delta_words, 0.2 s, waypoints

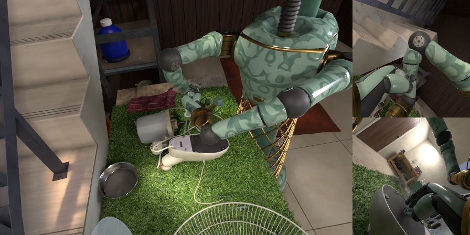R 64 640 508, 6 86 -50, 41 -48 -78, 5, tips 13 32 103, 18 50 105, 4 50 105. L 26 450 575, 37 12 92, 92 8 -38, 0, tips 30 -57 88, 15 -31 53, 5 -31 50. Camera 740, -7 71 71, 100 10 0

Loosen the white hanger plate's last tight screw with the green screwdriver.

R left 1 down 6 tipaway 0 open 23t498477503i500499500m500500500 L left 2 tipaway 0t498496497i501497496m500497497
